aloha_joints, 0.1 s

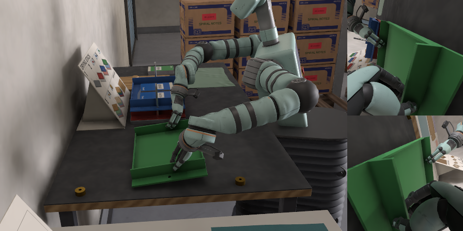R joints 110 0 -77 72 88 -51 -4, 425 312 869, 43 16 -89, -34 94 0, 0, tips 14 32 103, 19 45 103, 4 45 103. L joints 118 143 -120 96 162 -76 -99, 326 589 869, 43 16 -89, -34 94 0, 0, tips 13 -33 103, 17 -46 104, 4 -47 104. Torso joints 139. Base. Camera 44 1509 1444, 27 -88 -39, -96 -28 -3
[2.065, 2.496, -2.101, 1.668, 2.821, -1.325, -1.734, 0.01, 0.013, -0.033, 0.103, 0.017, -0.046, 0.104, 0.004, -0.047, 0.104, 1.926, 0.005, -1.335, 1.257, 1.532, -0.887, -0.077, 0.00, 0.014, 0.032, 0.103, 0.019, 0.045, 0.103, 0.004, 0.045, 0.103, 0.139, 0.000, 0.000, 0.000]

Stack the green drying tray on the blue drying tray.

[2.064, 2.498, -2.097, 1.673, 2.819, -1.322, -1.733, 0.00, 0.017, -0.058, 0.089, 0.017, -0.030, 0.096, 0.004, -0.041, 0.101, 1.927, 0.003, -1.335, 1.259, 1.531, -0.887, -0.075, 0.00, 0.017, 0.057, 0.090, 0.016, 0.030, 0.096, 0.003, 0.040, 0.101, 0.139, 0.000, 0.000, 0.000]
